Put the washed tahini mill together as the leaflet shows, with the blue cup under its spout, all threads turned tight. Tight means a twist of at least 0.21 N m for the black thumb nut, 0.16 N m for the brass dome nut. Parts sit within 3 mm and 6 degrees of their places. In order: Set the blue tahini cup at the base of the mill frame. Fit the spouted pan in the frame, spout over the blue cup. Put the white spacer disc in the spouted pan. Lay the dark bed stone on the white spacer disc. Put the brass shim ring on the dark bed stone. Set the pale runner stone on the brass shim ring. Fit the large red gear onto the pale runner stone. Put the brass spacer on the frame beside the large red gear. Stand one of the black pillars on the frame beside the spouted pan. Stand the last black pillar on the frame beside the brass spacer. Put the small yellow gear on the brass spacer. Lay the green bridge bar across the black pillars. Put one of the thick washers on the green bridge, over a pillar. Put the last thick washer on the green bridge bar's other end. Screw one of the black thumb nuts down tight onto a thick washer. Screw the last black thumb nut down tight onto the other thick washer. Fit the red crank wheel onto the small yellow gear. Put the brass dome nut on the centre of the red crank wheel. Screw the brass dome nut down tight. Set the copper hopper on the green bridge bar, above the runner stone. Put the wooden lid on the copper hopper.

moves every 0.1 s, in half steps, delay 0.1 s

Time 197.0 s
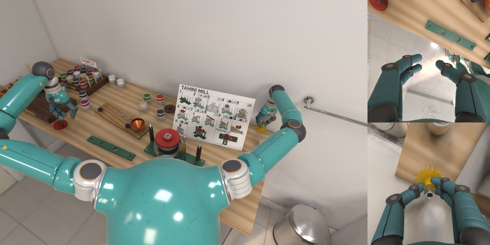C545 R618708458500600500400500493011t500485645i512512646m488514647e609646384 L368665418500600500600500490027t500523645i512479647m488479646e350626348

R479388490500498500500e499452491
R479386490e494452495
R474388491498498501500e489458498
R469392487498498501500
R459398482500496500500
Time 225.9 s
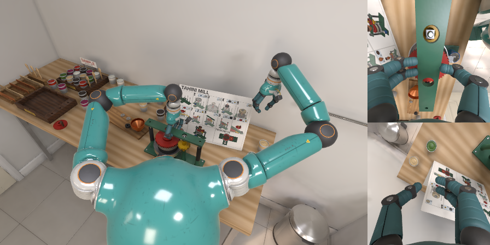C545 R592653427500600500402500480027t500477646i512521646m488522647e615624362 L490682410501600499454499411037t500528630i512474631m488474630e416633410

hold
L500500500
L500500500498500501500
L500500500497500502500
L502502499498500504500
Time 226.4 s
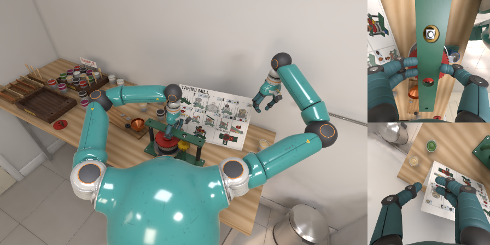C545 R592653427500600500402500480027t500477646i512521646m488522647e615624362 L490682410501600498454499411037t500528630i512474631m488474630e416634410

L502504499
L500504500
L500504500
L500506500
L500510500
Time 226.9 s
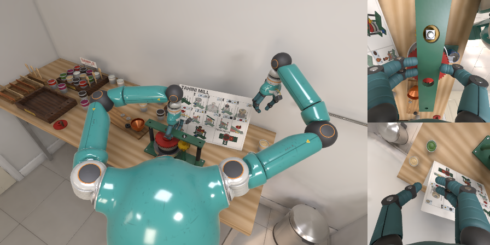C545 R592653427500600500402500480027t500477646i512521646m488522647e615624362 L490683410499600497454497411037t500528630i512474631m488474630e417634410

L500514500
L500514500
L500512500
L500512500
L499514498
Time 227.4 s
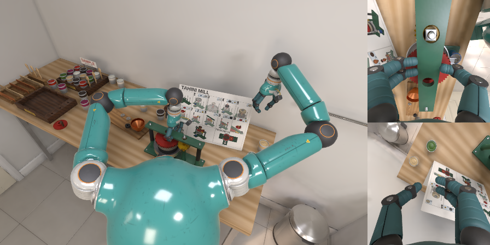C545 R592653427500600500402500480027t500477646i512521646m488522647e615624362 L490687410499600497454497411037t500528630i512474631m488474630e417636410

L499514498
L500512500
L500508500
hold
hold
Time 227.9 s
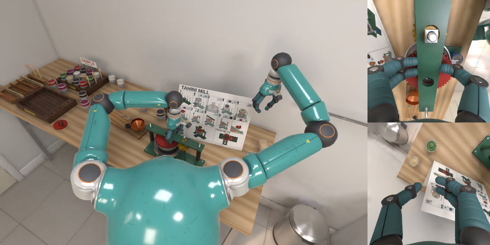C545 R592653427500600500402500480027t500477646i512521646m488522647e615624362 L490691410499600497454497411037t500528630i512474631m488474630e416639411

L500498500
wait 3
L500500500t500496498i500503498m500503499
Lt500500499i500501500m500501500
Lt500502500i500499500m500498500
Lt500503500i500497500m500497500
Lt500504501i500496500m500496500
Lt500504501i500495501m500496501
hold
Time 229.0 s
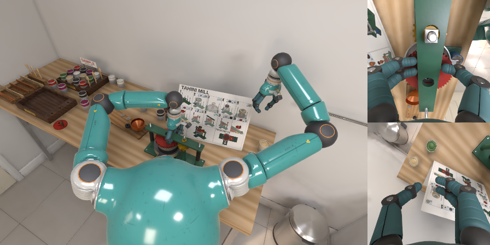C545 R592653427500600500402500480027t500477646i512521646m488522647e615624362 L490691410499600497454497411045t500532630i512470631m488470630e416639411

Lt500501500
Li500499500m500499500
L500498500
hold
L500496500
L500492500
L500484500
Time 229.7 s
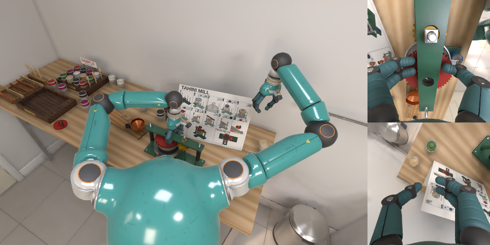C545 R592653427500600500402500480027t500477646i512521646m488522647e615624362 L490690410499600497454497411049t500534631i512468631m488468631e416638411

L500470500
L500452500
L500440500
L499436498
L499444498e504464492
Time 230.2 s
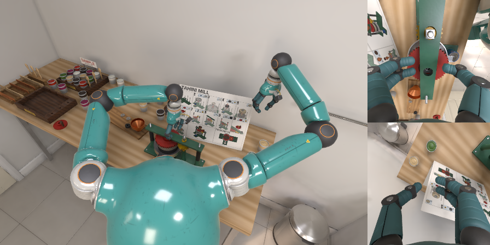C545 R592653427500600500402500480027t500477646i512521646m488522647e615624362 L490680410499600497454497411049t500534631i512468631m488468631e417633410

L500460500e503464491
L500476500e502474492
hold
hold
hold
